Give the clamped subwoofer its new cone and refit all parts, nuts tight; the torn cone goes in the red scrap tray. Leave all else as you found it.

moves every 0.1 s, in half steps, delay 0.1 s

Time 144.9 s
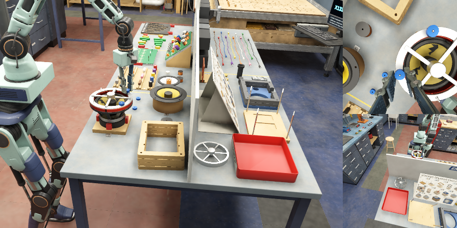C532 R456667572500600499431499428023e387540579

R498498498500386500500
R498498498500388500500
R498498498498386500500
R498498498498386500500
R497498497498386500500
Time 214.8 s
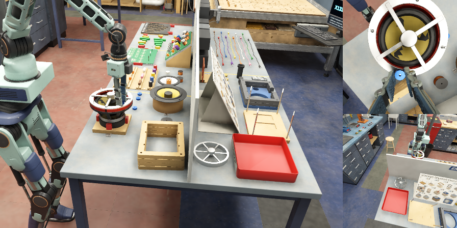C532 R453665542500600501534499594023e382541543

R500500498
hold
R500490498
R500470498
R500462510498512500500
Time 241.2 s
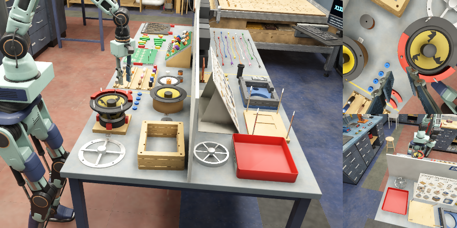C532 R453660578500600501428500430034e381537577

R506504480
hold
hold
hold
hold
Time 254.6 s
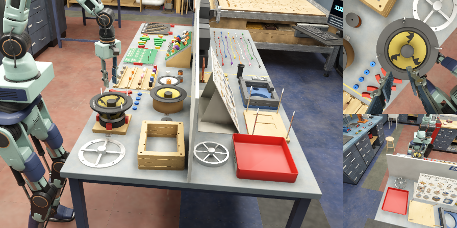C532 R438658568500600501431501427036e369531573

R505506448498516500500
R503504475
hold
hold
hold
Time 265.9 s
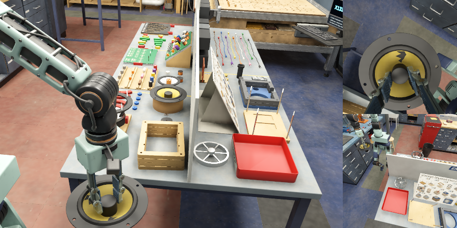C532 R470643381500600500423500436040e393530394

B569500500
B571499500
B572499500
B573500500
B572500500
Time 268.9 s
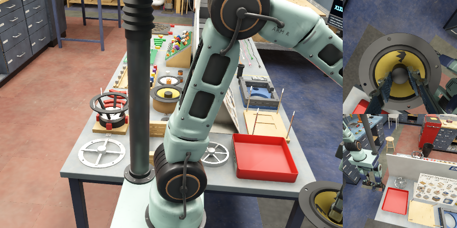C532 R604640382500600500429500429040e526529384

R496500626502474500500
R496498626502476500500
R495498624502476500500
R495500624502476500500
R496500626502476502500
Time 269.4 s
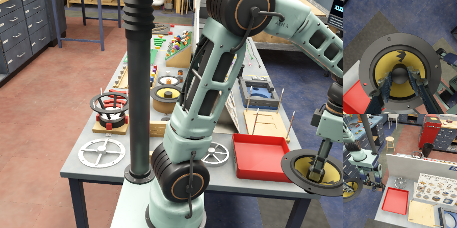C532 R604640412500600499445500416040e528530390

R496498626500476502500
R496498626500474500500
R496500626502474500500
R496498626502476500500
R497498624502476500500
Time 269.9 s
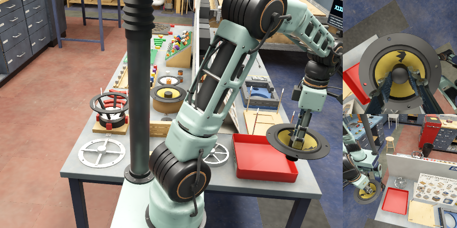C532 R602640451500600499469499405040e538535401

R496502626502476500500
R497510624502476500500
R498528617502476498500
R498552609504474499500
R497580587502474500500
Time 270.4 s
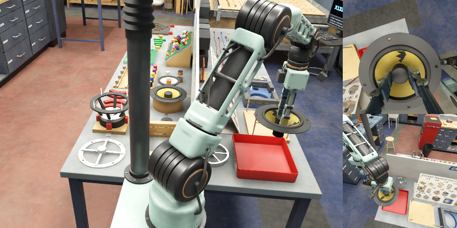C532 R602642482499600499489499401040e549546419

R500602562502476500500
R500612537504478499500
R502610518502480498500
R503598505502488498500
R502586500
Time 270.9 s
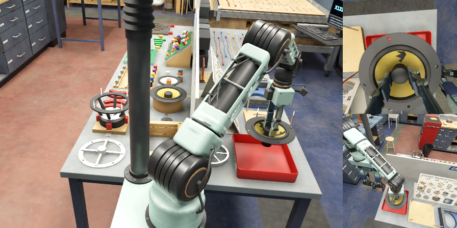C532 R601670500500600500513500401040e557562433

R502564498
R502542498
R500520498
hold
hold
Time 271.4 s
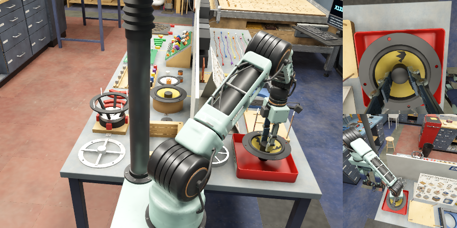C532 R601686500500600500515500401040e561569436

hold
hold
hold
R502498500
hold
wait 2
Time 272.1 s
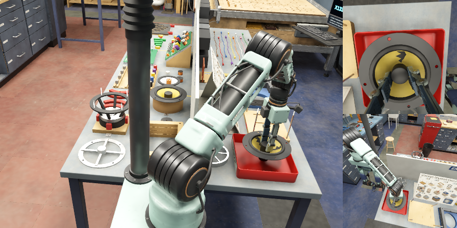C532 R601686500500600500515500401040e561569436

R500502500
R500506500
R500510500
R500510500
R500510500
R500510500
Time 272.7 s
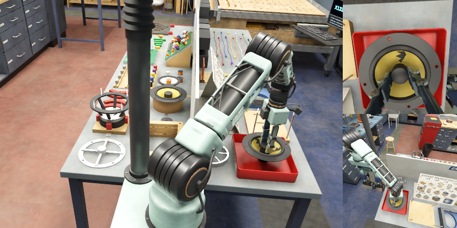C532 R601688500500600500515500401040e561570437

R500508500
hold
R500500500
hold
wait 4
R500500500500500500513
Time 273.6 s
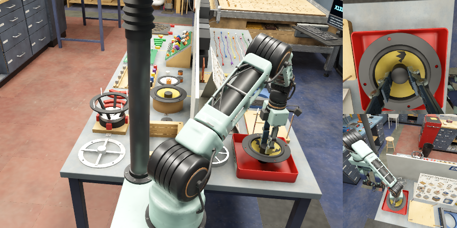C532 R602689500500600500515500401040e561570437

hold
hold
hold
R500492500
R500476498
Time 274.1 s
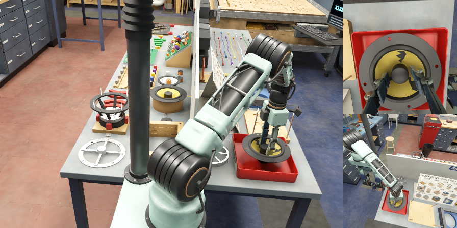C532 R602689500500600500515500401053e561570437

R500450498500502500500
R499420496500508500500
R499400486500516500500
R499388469500522500500
R500392445500524502500
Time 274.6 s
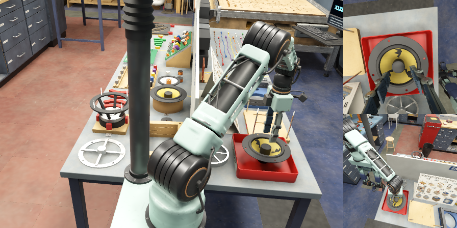C532 R601669498501600500506500400053e557562433

R500410420498524502500
R503438397498526500500
R502464383498526500500
R502486374498524502500
R502498372498524502500
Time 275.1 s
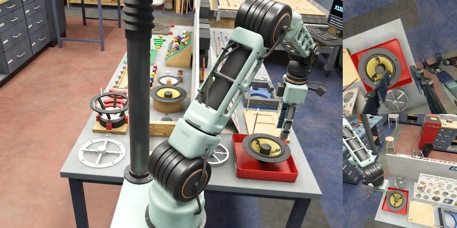C532 R602651472501600501483501402053e547544415

R501502370498526500500
R502500372498526500500
R502500372498524500500
R502500374498524500500
R502500372500526500500
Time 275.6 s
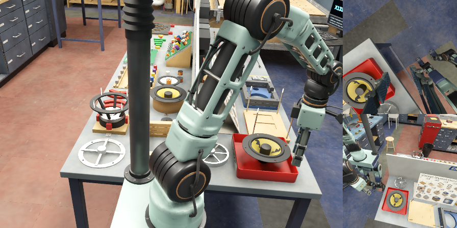C532 R602651437501600500460501408053e538534399

R504500372500524502500
R504502372498524502500
R502502372498526500500
R500500375498526500500
R502500372498524500500
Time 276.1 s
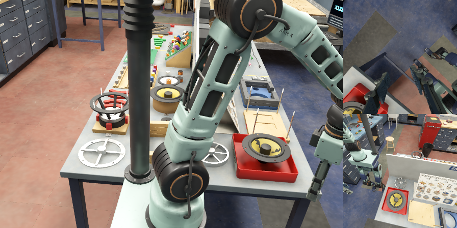C532 R603651405500600501441501419053e531531388

R504502380498522500500
R502502393498522500500
R501502414498518500500
R501504442498510500500
R503506467498506500500
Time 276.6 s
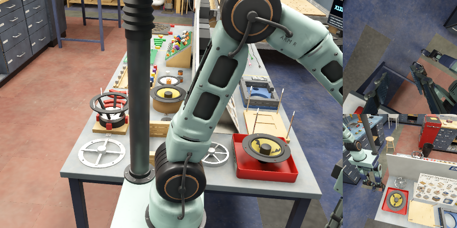C532 R603651374500600501426501433053e530530382

hold
hold
hold
hold
hold
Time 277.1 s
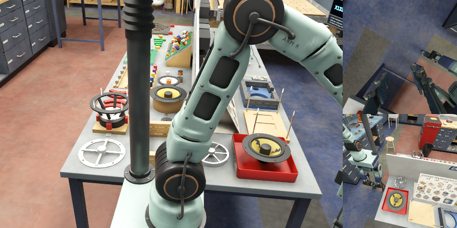C532 R603652370500600500424500435053e532530382

hold
B497500500
B491500500
B484500500
B478500499
B473499499
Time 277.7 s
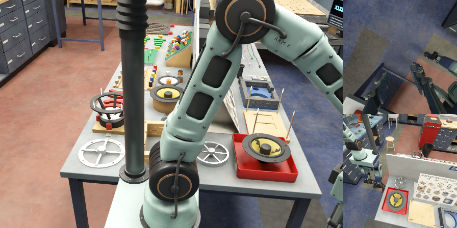C532 R598652371500600500424500435053e528531382

B467499499
B461499500
B455499500
B450499499
B446499499
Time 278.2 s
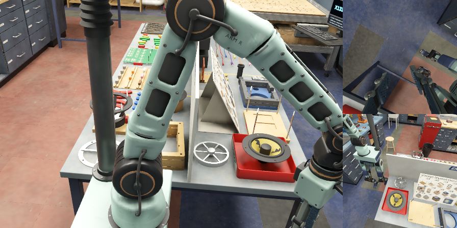C532 R578652372500600500424500435053e509531383

B443499499
B440499499
B436499498
B433499498
B430499499
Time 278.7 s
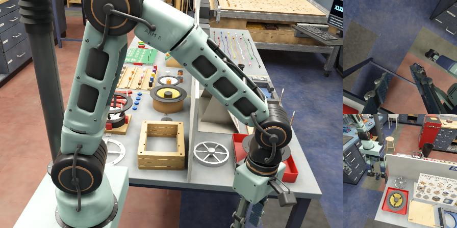C532 R545652373500600500423500436053e477530385

B428499499
B428499499
B427499499
B427499499
R500500500 B427499498
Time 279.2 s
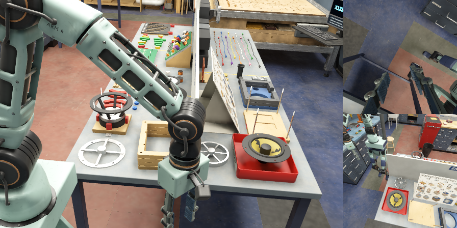C532 R505652376500600500423500436053e438530388

B429499498
B431499499
B433499499
B436499499
B439499499
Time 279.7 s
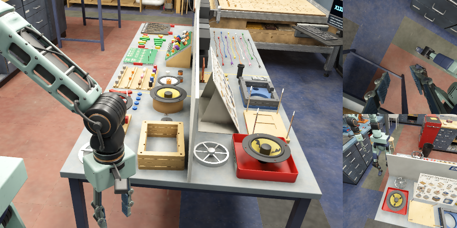C532 R467652379500600500423500436053e399530391

B443499499
B446499499
B451499499
B456499499
B461499499
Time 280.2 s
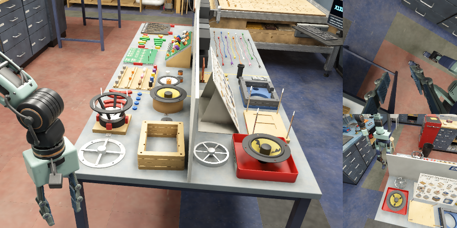C532 R437652381500600500423500437053e368530394

B467500499
B473500500
B479500500
B485499500
B491500499
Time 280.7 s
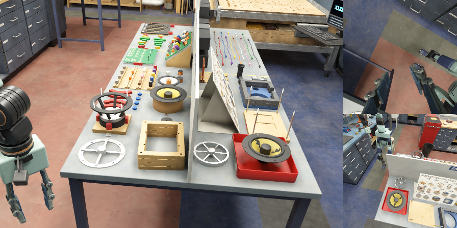C532 R421652382500600500422500437053e351530395

hold
B500501500
B501503501
B500505500
B500508500
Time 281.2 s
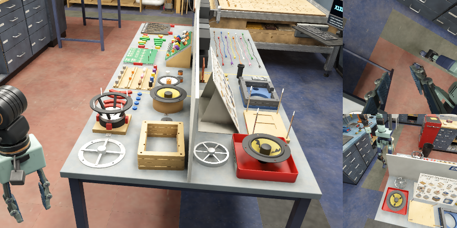C532 R420652383500600500422500437053e349530396

B500510500
B500512500
B500513500
B501515500
B501517500
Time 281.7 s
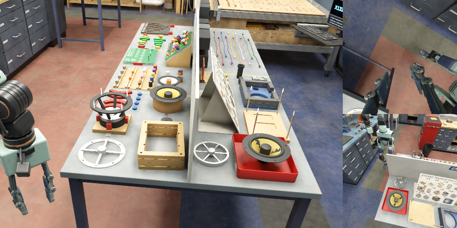C532 R421652389500600500422500437053e350530402

B500519500
B500521500
B501523500
B501525500
B501526500
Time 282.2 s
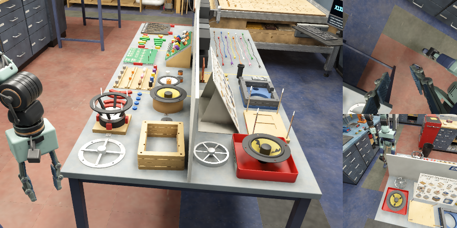C532 R423652400500600500422500437053e351530412

B501528500
B501529500
B501530500
B501532500
B501534500
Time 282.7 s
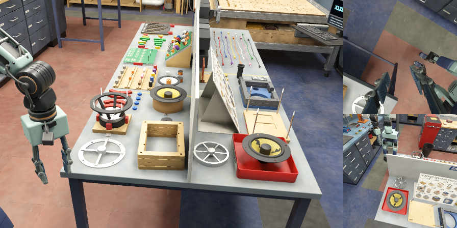C532 R425652416500600500422500437053e353530428

B501535500
B501535500
B501536500
B501537500
B501537500
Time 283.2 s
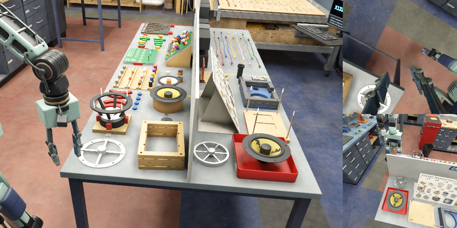C532 R428652435500600500422500437053e356530447

B501538500
B501539500
B501540500
B501540500
B501540500
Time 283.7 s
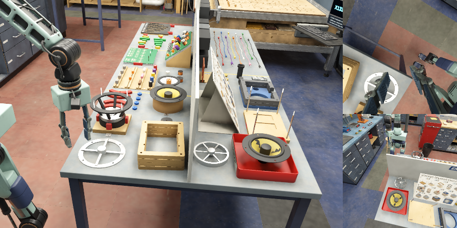C532 R430652454500600500422500437053e359530468

B501541500
B501540500
B501540500
B501540500
B501540500
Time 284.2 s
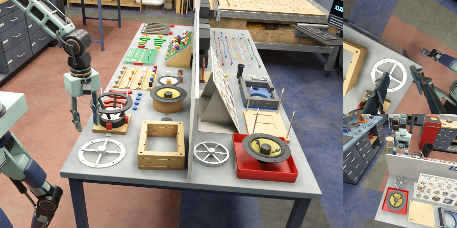C532 R433652478500600500422500437053e362530490

B501539500
B501539500
B501539500
B501538500
B501537500
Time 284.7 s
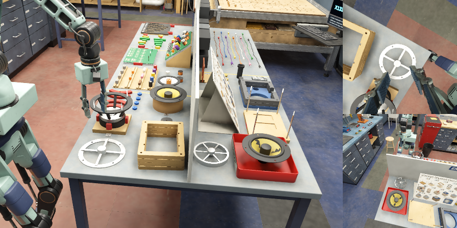C532 R436652500500600500422500437053e365530511

B501536500
B501535501
B501534501
B501533500
B501532499
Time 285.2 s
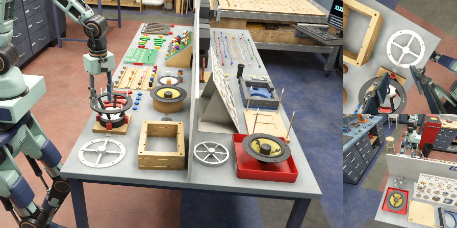C532 R439652519500600500423500437053e367530530

B501530500
B501529500
B501527500
B501525500
B501524500
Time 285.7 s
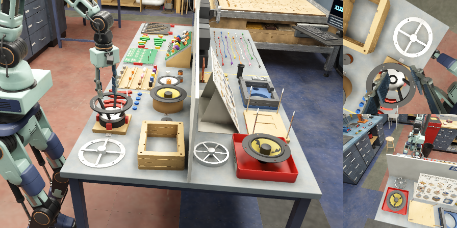C532 R441652535500600500422500437053e370530547

B501522500
B500521500
B500519500
B500517500
B501514500
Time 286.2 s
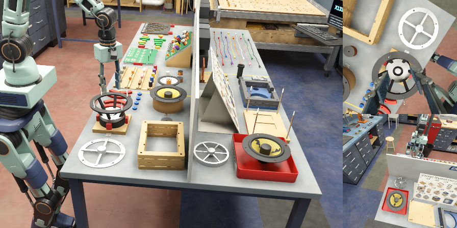C532 R443652546500600500422500437053e371530559

B501512500
B500511500
B500509500
B500507500
B500505500
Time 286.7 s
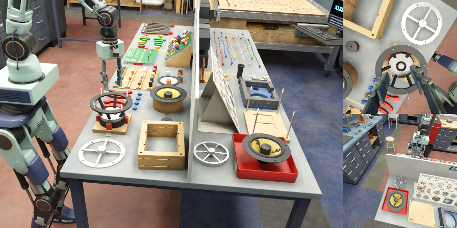C532 R443652552500600500422500437053e372530565

hold
hold
hold
hold
hold
